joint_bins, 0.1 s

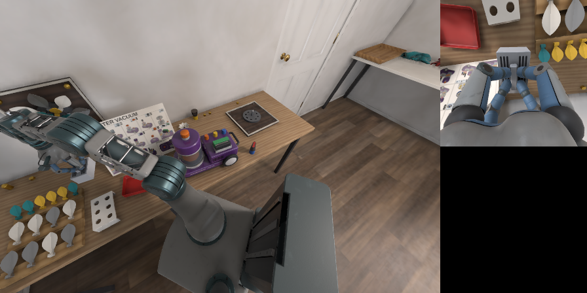R joints 17 -23 48 56 0 76 8, 722 3 185, 0 0 -100, 100 -3 0, 20, tips 0 -18 156, 20 0 157, 0 21 157, -18 0 157. Torso joints 580. Base. Head -69 52. Camera -33 93 785, 22 -58 -79, -93 -36 0

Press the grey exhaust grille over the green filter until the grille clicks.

133 123 111 143 130 131 130 9 128 128 128 128 128 128 128 128 128 128 128 128 128 128 128 128 128 128
